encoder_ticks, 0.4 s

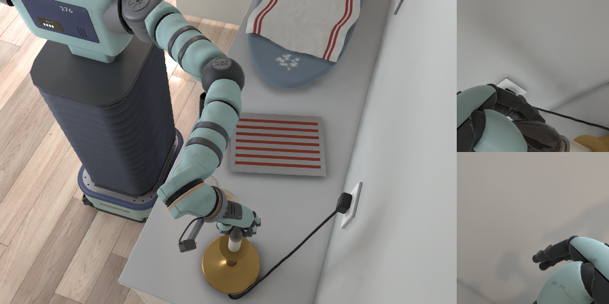R joints -39 116 69 144 -150 33 -2, 370 -115 461, 29 96 -2, 94 -29 -19, 81, tips 13 -10 103, 18 89 104, 3 90 105. L joints 85 79 -70 61 118 -143 159, 489 589 296, 0 0 -100, 34 -94 0, 25, tips 14 -20 104, 21 -57 105, 6 -58 105. Torso joints 302. Camera 766 620 1145, -46 -10 -88, -28 96 4
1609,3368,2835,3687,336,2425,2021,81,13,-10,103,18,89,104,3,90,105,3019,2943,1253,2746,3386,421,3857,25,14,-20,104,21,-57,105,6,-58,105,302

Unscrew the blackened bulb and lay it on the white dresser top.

1609,3368,2836,3687,336,2424,2022,81,13,-10,103,18,89,104,3,90,105,3023,2942,1251,2745,3390,415,3860,28,14,-19,104,21,-59,105,6,-59,105,302
